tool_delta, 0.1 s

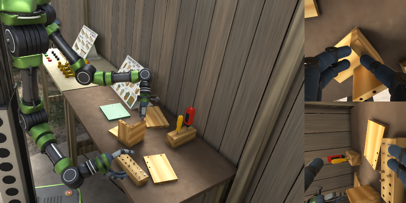R -26 768 810, 86 31 41, -23 95 -22, 96, tips 0 -57 145, 12 56 146, -12 56 147. L 27 767 1206, 0 100 -1, 5 -1 -100, 13, tips 0 16 145, 12 -14 146, -12 -14 147. Base. Camera 1781, 5 48 88, 99 -11 0

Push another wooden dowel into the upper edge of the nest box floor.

R500500501500500500501t500499500i500501500m500501500 L500497512501499500499t500499501i500500500m500500500 B500500500
